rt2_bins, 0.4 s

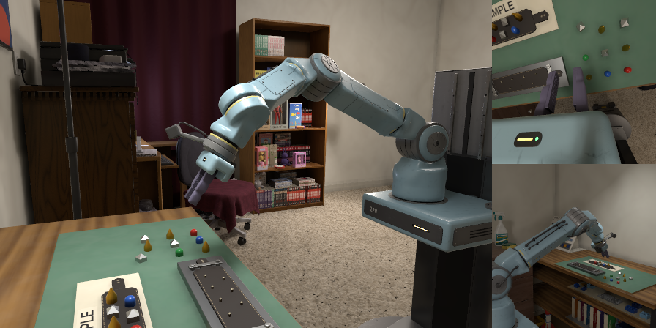R 803 147 919, 56 -2 -83, -4 -100 -1, 24. Base. Camera 965 822 1095, -37 -91 -17, -93 38 0

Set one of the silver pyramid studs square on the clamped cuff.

0 138 137 124 127 127 133 171 128 128 128
